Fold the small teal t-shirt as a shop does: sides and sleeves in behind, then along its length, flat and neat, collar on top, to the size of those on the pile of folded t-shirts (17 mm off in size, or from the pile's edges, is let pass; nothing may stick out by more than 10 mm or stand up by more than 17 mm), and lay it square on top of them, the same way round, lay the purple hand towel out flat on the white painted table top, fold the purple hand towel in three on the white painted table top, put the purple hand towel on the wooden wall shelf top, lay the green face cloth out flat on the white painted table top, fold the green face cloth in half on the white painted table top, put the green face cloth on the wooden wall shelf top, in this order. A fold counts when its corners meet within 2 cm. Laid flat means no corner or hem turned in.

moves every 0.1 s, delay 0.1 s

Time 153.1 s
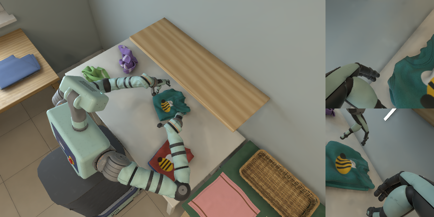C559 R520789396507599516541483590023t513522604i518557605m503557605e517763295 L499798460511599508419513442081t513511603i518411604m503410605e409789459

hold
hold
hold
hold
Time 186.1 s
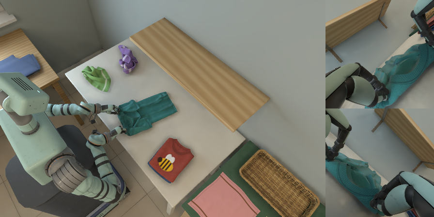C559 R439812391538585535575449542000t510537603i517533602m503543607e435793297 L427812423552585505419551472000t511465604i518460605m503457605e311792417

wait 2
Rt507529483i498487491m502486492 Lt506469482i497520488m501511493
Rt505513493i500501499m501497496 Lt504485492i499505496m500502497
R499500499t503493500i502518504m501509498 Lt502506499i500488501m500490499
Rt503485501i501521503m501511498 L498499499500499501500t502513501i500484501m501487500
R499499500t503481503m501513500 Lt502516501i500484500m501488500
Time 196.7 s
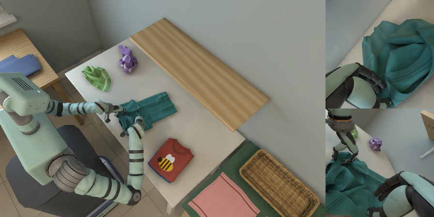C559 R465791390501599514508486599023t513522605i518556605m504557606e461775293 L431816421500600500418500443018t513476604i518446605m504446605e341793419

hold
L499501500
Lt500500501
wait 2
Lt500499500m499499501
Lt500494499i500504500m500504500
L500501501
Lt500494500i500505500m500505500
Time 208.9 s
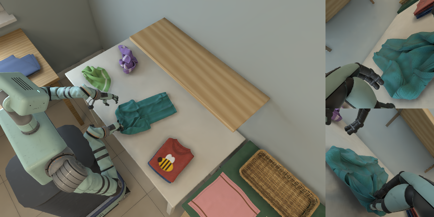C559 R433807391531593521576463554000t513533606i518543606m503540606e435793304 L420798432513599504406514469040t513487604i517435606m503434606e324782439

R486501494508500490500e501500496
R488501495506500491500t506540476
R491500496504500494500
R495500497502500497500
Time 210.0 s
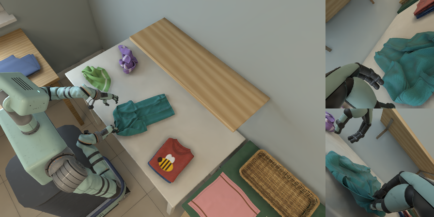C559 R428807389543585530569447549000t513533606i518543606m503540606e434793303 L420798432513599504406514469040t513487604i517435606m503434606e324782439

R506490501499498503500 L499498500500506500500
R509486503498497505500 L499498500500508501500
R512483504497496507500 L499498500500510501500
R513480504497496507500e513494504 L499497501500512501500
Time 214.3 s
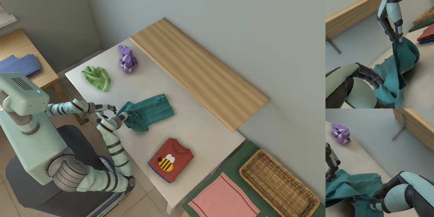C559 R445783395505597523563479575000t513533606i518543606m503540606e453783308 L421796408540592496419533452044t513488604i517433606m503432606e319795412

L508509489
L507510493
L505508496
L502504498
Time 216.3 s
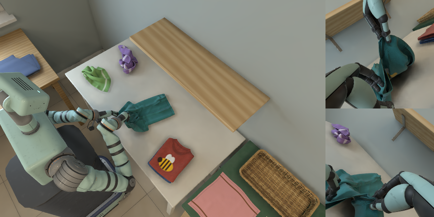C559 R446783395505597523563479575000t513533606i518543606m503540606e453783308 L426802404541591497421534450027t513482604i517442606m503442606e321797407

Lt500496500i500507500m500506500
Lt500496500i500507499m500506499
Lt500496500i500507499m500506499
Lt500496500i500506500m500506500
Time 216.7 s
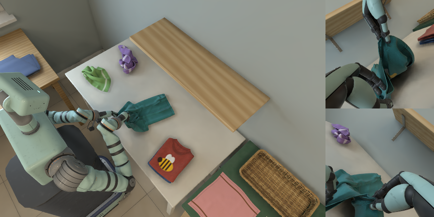C559 R446783395505597523563479575000t513533606i518543606m503540606e453783308 L426802404541591497421534450015t513477604i517451605m503449605e321797407

Lt500495500i500505500
Lt500495500i500505500m500505500
Lt500495500i500506499m500506500
Lt500495500i500505499m500506500
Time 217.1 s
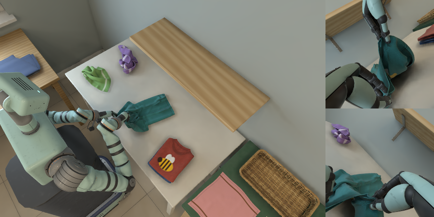C559 R446783395505597523563479575000t513533606i518543606m503540606e453783308 L426802404541591497421534450004t513472605i518456606m503455605e321797407

Lt500495500i500505499m500506500
Lt500494500
Lt500493500
Lt500493500
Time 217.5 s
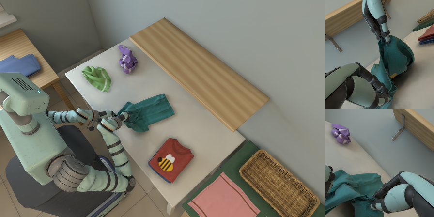C559 R446783395505597523563479575000t513533606i518543606m503540606e453783308 L426802404541591497421534450000t513468605i518460605m503462606e321797407

Lt500492499
Lt501489496i499504499m501503498
Lt503474489i498514493m501508495
Lt505463480i497523487m502512492
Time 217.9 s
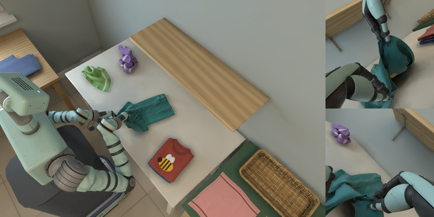C559 R446783395505597523563479575000t513533606i518543606m503540606e453783308 L426802404541591497421534450000t512465605i518458605m503461606e321797407

Lt506461477i496525485m501513491
hold
Lt506465478i496523486m501512492
Lt506467479
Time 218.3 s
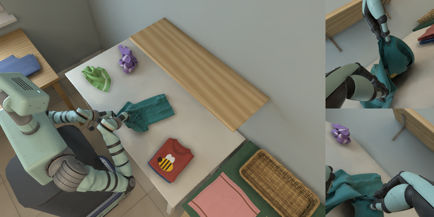C559 R446783395505597523563479575000t513533606i518543606m503540606e453783308 L426802404541591497421534450000t512457603i518461605m504463605e321797407

hold
hold
hold
hold
Lt506469480i496523486
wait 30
R498500500 L497496503501501501500t506470481i496522487m501511493
R497502500501501498500 L495493507501503501500t504482490i498512493m500502497
R495504499503502497500 L494490511501505501500t502506499i500494500m500489500
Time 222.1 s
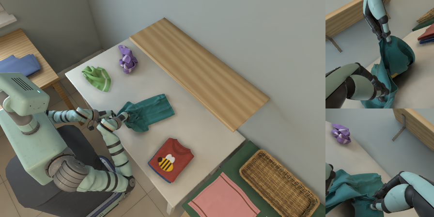C559 R445784395507597523563478575000t513533606i518543606m503540606e452783308 L425801405540591497419534452000t512457603i518460605m503463605e321796409

R494506499504502497500 L492488514501506502500t502517501i500487500m499480502
R492508499504502497500 L491488516502507503500t501522502i501485501m500483501e497490530
R491509498504503496500 L491489517502507503500t500522503i501487501
R490510498504503496500 L491490518501508503500t500511501i499493500m501495499
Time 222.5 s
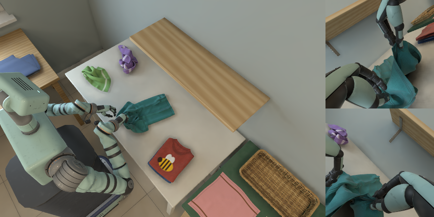C559 R442787395513595529564470570000t513533606i518543606m503540606e450785305 L422796412537593496414532461017t513475604i519445606m503444605e319792421

R489511499504503496500 L491492518502508503500m501498500
R487512499504504495500 L492494518502508503500i499499500
R485514498505505495500 L492495518502509503500
R484515498505505495500 L492495518502510503500
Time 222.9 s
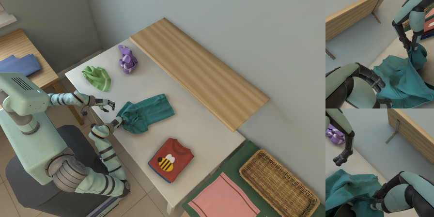C559 R437793395521592534566461564000t513533606i518543606m503540606e445788302 L418794420531595494408529474024t513479604i518442605m504442605e315784434

R483516498505505495500e486507499 L491496518502510503500
R483516498505506495500e486507500 L492496517502510503500
R483517498505506495500e484507500 L492497516502510504500
R484517497504505495500e484507500 L492498515503509504500
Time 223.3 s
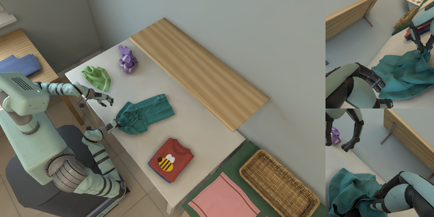C559 R430801394531587538568451555000t513533606i518543606m503540606e438792302 L414793428525596492404525489024t513479604i518442605m504442605e311773446

R486517497504505495500e484507500 L492499513504508504500
R488517497503506495500e484506501 L493500511505508504500
R489515497503505496500 L494500510505508503500
R491512497503504497500 L495500507505506503500
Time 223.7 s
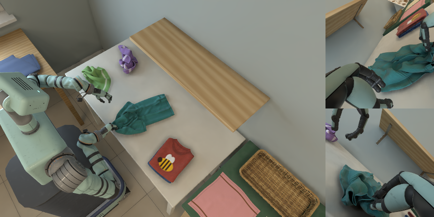C559 R425809394541582540568444547000t513533606i518543606m503540606e431794302 L411794434519598496402520503024t513479604i518442605m504442605e309765452

R493509498502503498500 L496501504503504502500
R497504498 L498500502501502501500
R499500498
R500499499500500500500
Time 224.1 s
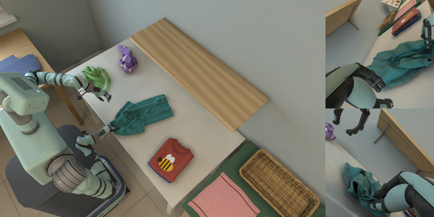C559 R423811393544581540568442544000t513533606i518543606m503540606e428795302 L410794436517598498402517507024t513479604i518442605m504442605e308763453

R500499499
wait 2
L500498498
L500498497
hold
L500499498
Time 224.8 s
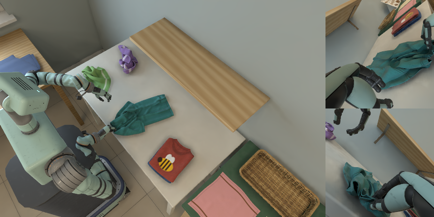C559 R423811393544581540568441544000t513533606i518543606m503540606e428795302 L410794435517598498402517507024t513479604i518442605m504442605e308763453

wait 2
Rt505536479i497477487m502488492
Rt502518491i499493496m501500497
R499499498t500496498i499508499m500515501
R498500498501501500500t500488499i499515500m501514500
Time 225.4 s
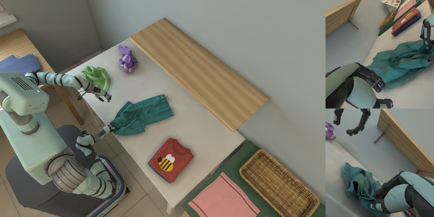C559 R423811393544581540568441544000t513534605i518545605m503544605e428795302 L410794435517598498402517507024t513479604i518442605m504442605e308763453

Rt500485499i499515499m500515499
Rt500488500i500510500m500508499
Rt500495500i500503500m500504500
Ri500499500
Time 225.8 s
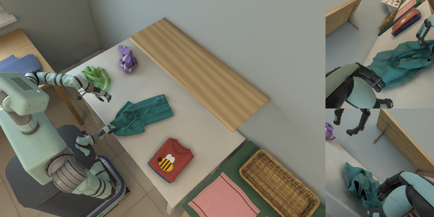C559 R423812393544580540569441543026t513520604i517559605m503558605e427796302 L410794435517598498402517507024t513479604i518442605m504442605e308763453

Rt500501500
Ri500499500
hold
Rt500500501
hold
R499499498 L501498499
R496498496501500499500 L504498501501497500500
R494495494501500498500 L508498502501494501500
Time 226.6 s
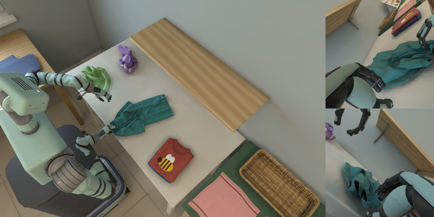C559 R422812393544580540568440543025t513521605i517558605m504558605e427796301 L411794436517598499402517505024t513479604i518442605m504442605e309764453

R495491494 L512498503501491502500
R497486495499499501500 L515499504500488502500
R502479494498499504500e502500499 L517499504500487502500
R507474494497500506500e502500499 L517499504500487503500
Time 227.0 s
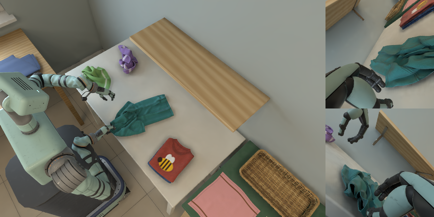C559 R421806390543581540569442544025t513521605i517558605m504558605e427796300 L417794438514599502402514489024t513479604i518442605m504442605e318768452

R510478494496502506500e499500500 L516500504500488502500
R513484494495503506500 L514500502500489502500
R517488495495503506500 L513501501500489502500
R522490497495504507500 L513501502500489502500
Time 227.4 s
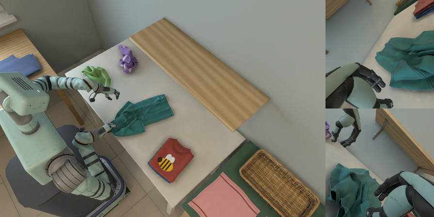C559 R427799388535588532576453546025t513521605i517558605m504558605e426796300 L423795440510599503405510472024t513479604i518442605m504442605e327772450

R526492498495505507500 L513502502500490502500
R528493499495504506500 L513503501500490501500
R529493501495504506500e504499510 L512503500500490501500
R530494502495505506500e504499513 L512503501500490502500
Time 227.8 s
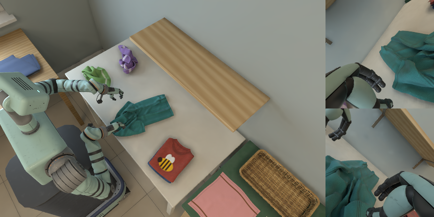C559 R439796388527594523583465544025t513521605i517558605m504558605e426796303 L429797441507600503410508457024t513479604i518442605m504442605e336775447

R528496502495505507500e501499514 L512503501500490502500
R525497503495504507500 L512503501499490501500
R524500504495505507500 L511504501499491501500
R523503504495506507500 L510504501500491501500
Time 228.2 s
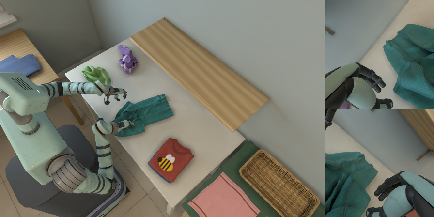C559 R451796389517598513589479540025t513521605i517558605m504558605e425796310 L435800442504600502417504444024t513479604i518442605m504442605e344777444

R523506505495506507500 L510505501499491501500
R522509505495506508500e505496517 L511506501499491502500
R521511506496506507500e512494515 L510506501499492502500
R520512506496505506500e517493512 L509505500499493501500
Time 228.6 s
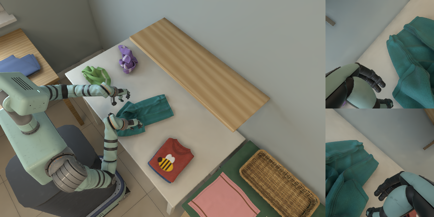C559 R461801392506600504594493533025t513521605i517558605m504558605e427794317 L439803443501600501426501433024t513479604i518442605m504442605e351779440

R515510505497504505500e516494509 L507504499500494500500
R510507504498503504500e512495506 L504503500500495500500
R505503501499502502500e507496503
L500499499
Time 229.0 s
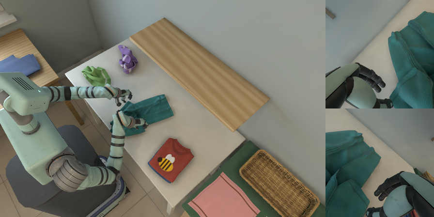C559 R466805394500600500596500528025t513521605i517558605m504558605e432792320 L442805443500600500430500428024t513479604i518442605m504442605e354779438

hold
hold
hold
R500498500
L499498500
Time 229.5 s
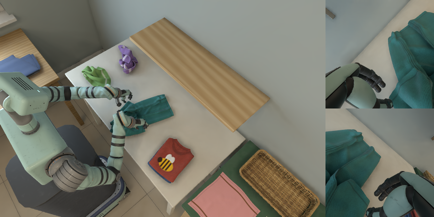C559 R466805394500600500596500528025t513521605i517558605m504558605e432792320 L442805443500600500430500428024t513479604i518442605m504442605e354779438

L499498501
hold
hold
hold
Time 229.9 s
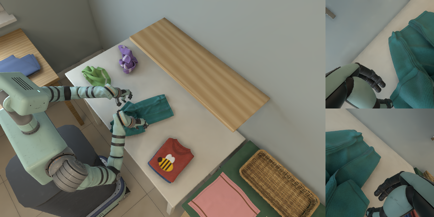C559 R466805394500600500596500528025t513521605i517558605m504558605e432792320 L442805443500600500430500428024t513479604i518442605m504442605e353779438

R500502500 L499502499500499500500
R500506500e510498496 L499505498500498500500
R500510501e516496493 L499509498500498500500
R499513502e516495493 L499513497500497500500
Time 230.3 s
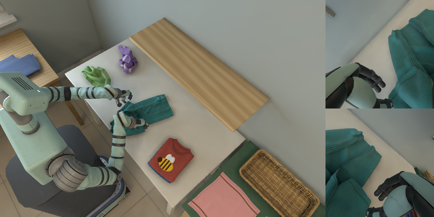C559 R466808394501600500596500528025t513521605i517558605m504558605e436791318 L442808443500600500432500427024t513479604i518442605m504442605e353780437

R499514502e512496495 L499514497500497500500
R500514501 L499514497500497500500
R500511501 L499511498500497500500
R499507501 L499507499
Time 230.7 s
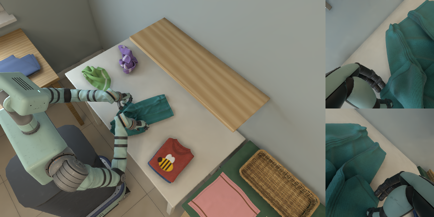C559 R466814395500600500596500528025t513521605i517558605m504558605e439790316 L441814442500600500436500423024t513479604i518442605m504442605e353782435

R499503500 L499503499501499500500
hold
L500498499500500500500
Rt500500499
L499499500
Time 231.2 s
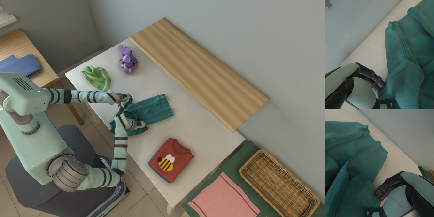C559 R466815396500600500596500528025t513521605i517558605m504558605e439790316 L441815442500600500436500423024t513479604i518442605m504442605e353782434

R500500499 L499500500
R500501499 L499500499
R499502499 L499500499
R499502499 L500501499
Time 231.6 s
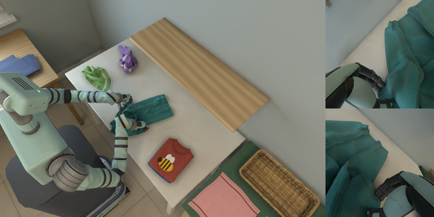C559 R466816396500600500596500528024t513521604i517558605m504558605e439790316 L441816442500600500436500423024t513479604i518442605m504442605e353782434

Rt500504499i500497499m500498499 L500502499
Rt501508499i500494499m500496499 L499502500
R500501500t501511498i500492499m500495499 L499502500
R500501500i500494499
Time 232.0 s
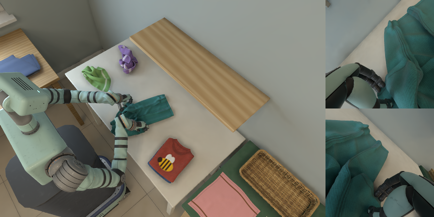C559 R466816396500600500596500528014t513527603i517553604m504555604e439790316 L441816442500600501436501423024t513479604i518442605m504443605e353782434

R500501500t500505499i500497499
Rt500501500i500499500
R500502499t500499501i500501501 L499502499m499499500
Rt500497501m500500501
Ri500501500
Lt500501500
Rt499497501i500501500
Rt499496501
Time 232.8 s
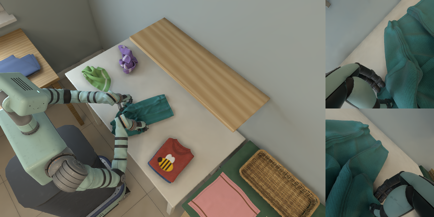C559 R466816396500600500596500528012t513529603i518553605m504553605e439790316 L441816442500600501436501423025t513479604i518442605m503442605e353782434

Rt500499501i500499500m500499500 Lt500498500i500503499m500502500
R498502499t501510497i500492498m500495499 L499502499t500496500i500505500m501504500
R497501499t502522491i499484494m500491497 L498502498m501504500
R497501499t504529484i499479490m500489495 L497502497t500496500i500504500m500504500
R497501499t503526486m501490496 L497502497t500496500i500505500m500504500
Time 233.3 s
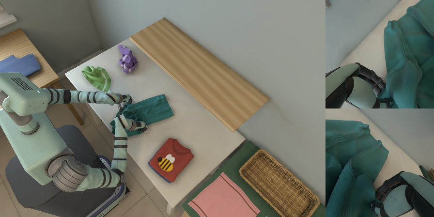C559 R465817395500600500596500528002t513534602i517548604m503549604e439790316 L441816442500600501436501423017t513476604i518446605m504446605e352782434

Ri500481491m501491496 Lt500496500i500505500m500504500
R498502499t504525486i499480491m501490496 Lt500496500i500505500m500504500
R499502499t504526485i500479490 L499502499t500496500i500505500m500504500
Rm500489496 Lt500496500i500505500m500504500
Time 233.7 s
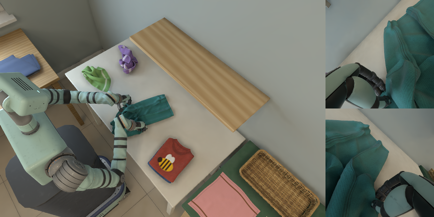C559 R465817395501600500596499528001t514535602i517548604m504548604e438790316 L441816441500600501436501423008t513472604i518451605m504451605e352783434

Rt504527484i499478489m500489495 Lt500496500i500506500m500504500
R499502499 Lt500495500i500506499m500504500
Rm500489495 L499502499t500494500i500503499m500505500
Rt504528484 Lt500494499i500501499m500505500
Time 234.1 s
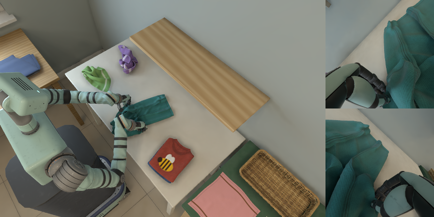C559 R465816395501600500596499528000t514535602i518548604m504547604e438790316 L441816441500600501436501423002t512469605i518456606m503455605e352783434

Lt501498500m500505500
Ri498478489m501489495 Lt501499499m500506500
Ri498477489 Lt501489497i499506498m500503498
R499502499m501488494 Lt503475490i498514494m501506496
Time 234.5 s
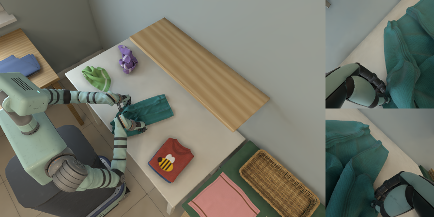C559 R465816395501600500596499528000t514535602i518548605m503547604e438790316 L441816441500600501436500423000t512470605i518456605m503459606e352783434

Rt504529483i498477488 Lt505463480i498522488m501510493
Lt506462477i499524486m501512492
Rt504530483i498477488m503489495
hold
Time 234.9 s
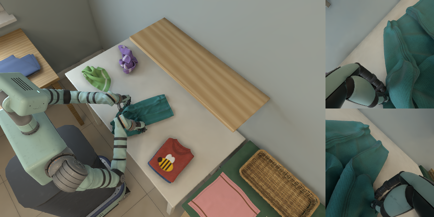C559 R465816395501600500596499528000t513535603i518548605m501545604e438790316 L441816441500600501436500423000t512467605i518456605m504458605e352783434

Li498523487
R499501499t504530482i498476487 L499500500
R499498498501500500500m503488494 L499497500500500499500
R498494497502500499500 L498493500500500497500
R497488496503500498500t504531482 L496487501500500495500
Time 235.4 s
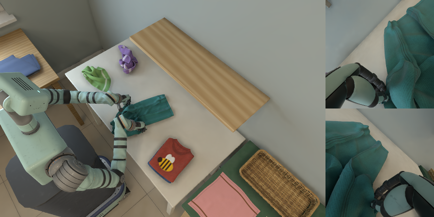C559 R465815395501600502596499528000t514535603i519547605m503545605e438791315 L440815441502600500436501423000t512467605i518456605m503459605e351783434

R496483495505500497500 L494483502500500494500
R494482493506499497500i497476487 L492482503500500494500
R493483490505499497500i497475487 L490482505500500495500
R492483489505500496500 L490483506500501495500
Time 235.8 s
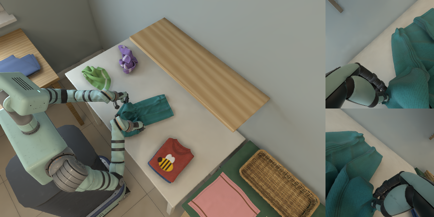C559 R463808392505599510595492529000t514536603i519548605m504544604e436792311 L437808443511599500437507423000t512467605i518456605m503459605e346783436

R491484488505500496500e498502487 L489484507500501495500
R490484486505499496500m500489494e499502485 L487484508500500495500
R489485485505499497500e497502484 L485485509500500495500
R488487484505500497500e496502483 L485487509500501495500
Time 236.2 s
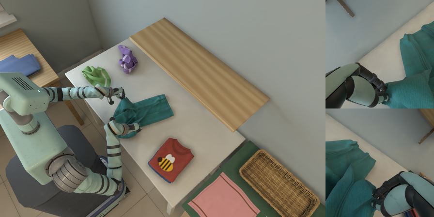C559 R459801387511598518595485529000t515536603i519547606m507543605e435793304 L432801447518598500437512424000t512466605i518456605m503459605e338782439

R488489483505500496500t503531481 L485489509500501495500
R489492483505499496500 L485492509500500495500e479494508
R489495484505499497500 L485494510499500495500
R490498483505499497500 L485497510499501495500
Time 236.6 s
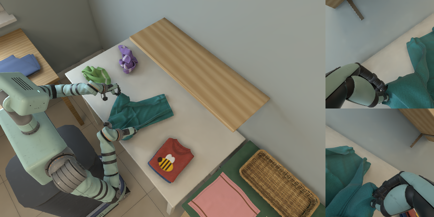C559 R454798380516595526593477528000t515536603i519547606m507543605e434793294 L426798451526597500437517424000t512466605i518456605m503459605e328780443

R490499483506499496500 L484499510498501495500
R490499482507499496500 L484499511498501495500
R491500482507498497500e507491471 L484499512498501495500
R491500482506498497500e508489472 L484499512498501495500
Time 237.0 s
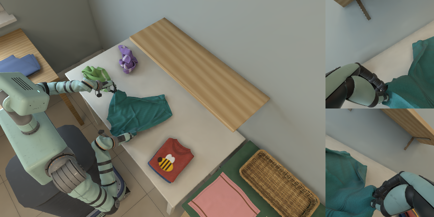C559 R450798373520591536591469527000t515536603i519547606m507543605e435790281 L419798456533594496437519425000t512466605i518456605m503458605e317777444

R492500482505499497500 L485499512498501496500
R494499486504499497500 L487499510498500497500
R495499489503499498500 L491499507499500497500
R497499494 L495499503
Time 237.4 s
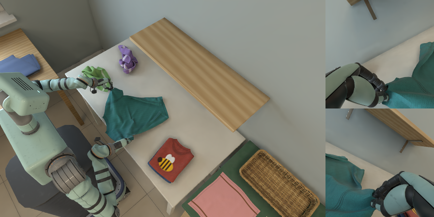C559 R447798367523588542589464527000t515536603i519547606m507543605e436786272 L414798461538592493438521425000t512466605i518456605m503458605e309774445

hold
hold
hold
L500498499
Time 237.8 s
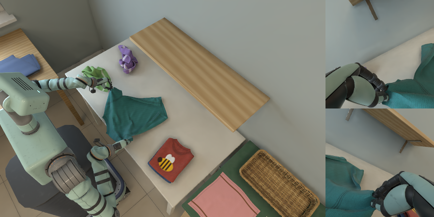C559 R447798366523588542589464527000t515536603i519547606m507543605e436786271 L414798461539592494438521425000t512466605i518456605m503458605e308774445

hold
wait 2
R499499499501500499500
L499499499
R500498499500500500500
